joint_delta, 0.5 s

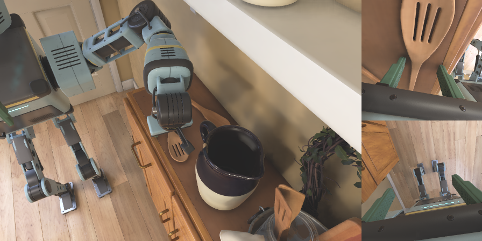R joints 158 3 -69 79 -56 115 -89, 387 33 185, -7 0 -100, 0 -100 0, 110. L joints 0 130 32 88 -54 106 -170, 458 438 15, -41 7 -91, -16 -99 0, 61. Torso joints 251. Camera 862 281 590, -56 28 -78, 46 89 -1

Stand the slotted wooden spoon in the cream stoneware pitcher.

R500500500499500500500500 L500499500503497498497456
